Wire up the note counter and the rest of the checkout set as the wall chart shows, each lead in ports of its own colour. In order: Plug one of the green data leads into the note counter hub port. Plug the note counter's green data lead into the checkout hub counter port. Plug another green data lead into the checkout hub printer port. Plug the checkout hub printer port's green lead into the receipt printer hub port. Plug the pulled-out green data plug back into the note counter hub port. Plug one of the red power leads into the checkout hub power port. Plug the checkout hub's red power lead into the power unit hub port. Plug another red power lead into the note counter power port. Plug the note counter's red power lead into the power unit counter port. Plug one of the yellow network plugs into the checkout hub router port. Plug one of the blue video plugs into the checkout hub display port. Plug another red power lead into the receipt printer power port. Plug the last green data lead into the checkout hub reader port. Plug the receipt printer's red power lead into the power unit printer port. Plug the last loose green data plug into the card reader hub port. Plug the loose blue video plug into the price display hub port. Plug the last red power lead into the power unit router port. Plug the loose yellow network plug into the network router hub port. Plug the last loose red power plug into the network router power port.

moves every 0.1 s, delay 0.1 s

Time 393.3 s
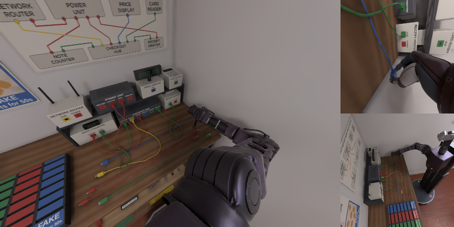C545 R542638383542577549428496569008t513524604i514552606m506537553r492535548l482535543e582588291 E448545

R512477451498483508500t502522493i502478491e528476449
R506477450498483508500t503521492e519485448
R499478450498483508500e510497446
R488479453499483508500e502506452
R477482457499483508500e498508463
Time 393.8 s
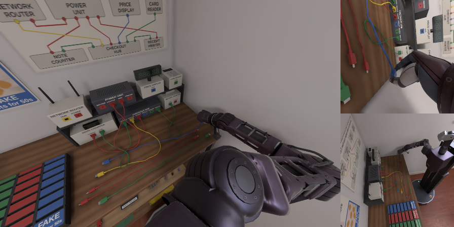C545 R545627357514582555411486544008t513524604i516552606m506538553r492536547l482535543e591583265 E448545

R464486464498483508500t504520493i501477490e492518478
R455490473498483507500e486530491
R450493481498483507500e479539503
R447496486498484507500e474543511
R444499492501484503500e475538520
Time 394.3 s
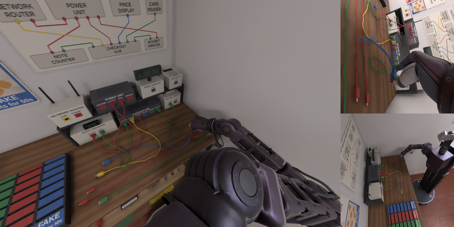C545 R524621342487584553405475517008t514524604i513552606m506538553r492536547l482535543e582599261 E448545

R444502497505485499500e480526530
R447507507507486496500e483516539
R450513516507486496500e482512545
R454517525507486496500
R459519531507487495500
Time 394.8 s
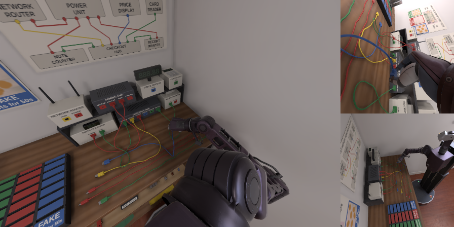C545 R496625345476580555403478489008t515524604i513552606m506538553r492536547l482535543e572608281 E448545

R462520534507487495500t500521493i504478491
R464520536507487496500e473499546
R464522536508487496500
R464523535508488496500
R465522535507488496500
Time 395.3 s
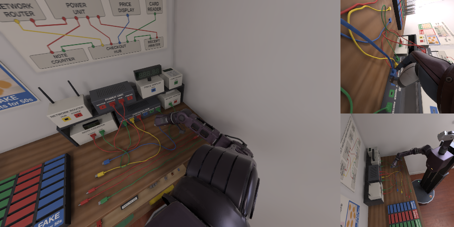C545 R477635363469575559407489464008t513524604i513551606m506538553r492536547l482535543e557608304 E448545

R466520535506489496500
R471517534506490496500
R477514530505492497500
R483509523503495499500
R488505516
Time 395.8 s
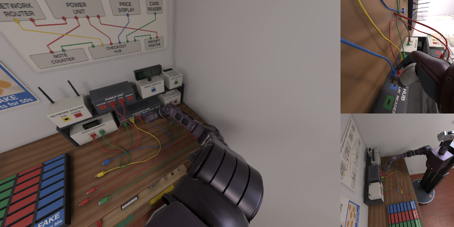C545 R462645381463571560415499448008t512524604i514551606m506538553r492536547l482535543e536607317 E448545

R494502508
Rt503519494i503481492
Rt502512497i501487496
Rt502510497i500489496
hold
